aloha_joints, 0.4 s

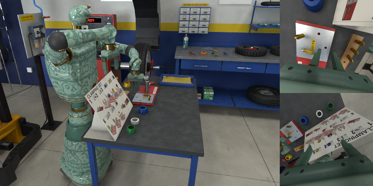R joints 136 51 -111 119 -97 107 -136, 380 -220 339, 0 0 -100, -26 -97 0, 95. L joints 78 23 -86 97 107 -107 18, 453 71 96, 1 0 -100, -100 -1 -1, 34. Torso joints 370. Base. Camera 817 -1324 723, -21 88 -41, 97 23 -1
[1.356, 0.407, -1.507, 1.685, 1.861, -1.860, 0.306, 0.31, 2.365, 0.885, -1.931, 2.082, -1.699, 1.875, -2.365, 0.86, 0.370, 0.000, 0.000, 0.000]

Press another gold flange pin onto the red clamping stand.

[1.357, 0.535, -1.588, 2.040, 1.843, -1.858, 0.545, 0.31, 2.366, 0.884, -1.931, 2.083, -1.700, 1.876, -2.365, 0.86, 0.370, 0.000, 0.000, 0.000]
